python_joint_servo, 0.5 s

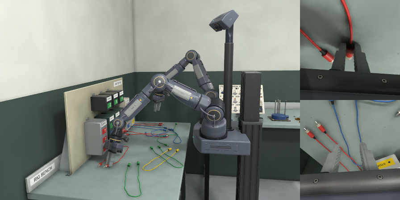R joints 6 23 -12 101 -25 41 23, 482 -365 162, 19 -9 -98, 42 91 0, 34. L joints -4 63 -34 72 -8 31 52, 617 384 16, 20 30 -93, -83 56 0, 14. Torso joints 516. Base. Camera 142 1599 574, 19 -97 -16, -98 -19 -2
right.servo_j([0.103, 0.407, -0.207, 1.760, -0.428, 0.710, 0.410])
right.gripper.move(0.034)
left.servo_j([-0.071, 1.097, -0.601, 1.249, -0.140, 0.543, 0.912])
left.gripper.move(0.014)
torso.move(0.516)
base.move(0.000, 0.000, 0.000)

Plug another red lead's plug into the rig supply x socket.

left.servo_j([0.089, 0.942, -0.472, 1.304, -0.206, 0.497, 0.583])
left.gripper.move(0.000)
